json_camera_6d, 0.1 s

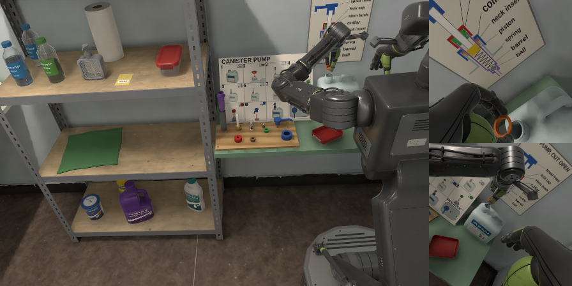R 578 -238 1226, 8 76 65, -3 -65 76, 96, tips 15 -12 123, 21 106 124, 4 106 125, -13 107 122, -28 104 102. L 508 -337 1532, 8 76 65, -4 65 -76, 30, tips 15 -24 124, 24 -68 125, 6 -70 125, -10 -43 56, -22 -42 51. Base. Camera 1742, -9 -76 -65
{"right": {"position": [0.578, -0.238, 1.226], "rotation": [-0.996, 0.083, 0.030, -0.030, -0.646, 0.763], "gripper": 0.096, "thumb": [0.015, -0.012, 0.123], "index": [0.021, 0.106, 0.124], "middle": [0.004, 0.106, 0.125], "ring": [-0.013, 0.107, 0.122], "little": [-0.028, 0.104, 0.102]}, "left": {"position": [0.508, -0.337, 1.532], "rotation": [0.996, -0.040, -0.082, -0.037, 0.650, -0.759], "gripper": 0.030, "thumb": [0.015, -0.024, 0.124], "index": [0.024, -0.068, 0.125], "middle": [0.006, -0.070, 0.125], "ring": [-0.010, -0.043, 0.056], "little": [-0.022, -0.042, 0.051]}, "base": [0.000, 0.000, 0.000]}

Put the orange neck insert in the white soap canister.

{"right": {"position": [0.578, -0.238, 1.226], "rotation": [-0.996, 0.083, 0.030, -0.031, -0.646, 0.763], "gripper": 0.096, "thumb": [0.015, -0.012, 0.123], "index": [0.021, 0.106, 0.124], "middle": [0.004, 0.106, 0.125], "ring": [-0.013, 0.107, 0.122], "little": [-0.028, 0.104, 0.102]}, "left": {"position": [0.508, -0.337, 1.532], "rotation": [0.996, -0.039, -0.081, -0.036, 0.655, -0.754], "gripper": 0.016, "thumb": [0.015, -0.032, 0.123], "index": [0.023, -0.066, 0.125], "middle": [0.006, -0.065, 0.124], "ring": [-0.010, -0.043, 0.056], "little": [-0.022, -0.042, 0.051]}, "base": [0.000, 0.000, 0.000]}
